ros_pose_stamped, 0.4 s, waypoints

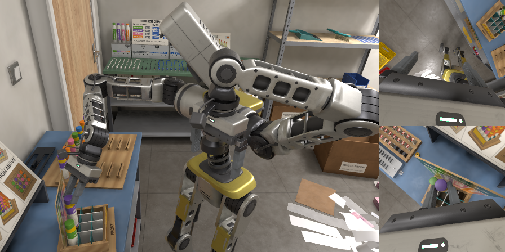R 522 -147 205, 57 10 -82, 18 -98 1, 27. L 321 246 493, 0 0 -100, 0 -100 0, 110. Base. Camera 719 570 865, -60 -62 -50, -74 67 6
right_pose: {position: {x: 0.5223, y: -0.1468, z: 0.2051}, orientation: {x: -0.949, y: -0.088, z: -0.301, w: 0.025}}
right_gripper: {position: 0.0265}
left_pose: {position: {x: 0.3208, y: 0.2457, z: 0.4929}, orientation: {x: -1.000, y: -0.001, z: 0.000, w: 0.000}}
left_gripper: {position: 0.1100}
base: {forward: 0.0000, left: 0.0000, turn_left: 0.000}

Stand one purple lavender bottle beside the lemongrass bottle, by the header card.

right_pose: {position: {x: 0.5252, y: -0.1466, z: 0.1999}, orientation: {x: -0.949, y: -0.091, z: -0.300, w: 0.025}}
right_gripper: {position: 0.0227}
left_pose: {position: {x: 0.3204, y: 0.2456, z: 0.4929}, orientation: {x: -1.000, y: -0.001, z: 0.000, w: 0.000}}
base: {forward: 0.0003, left: -0.0001, turn_left: -0.001}
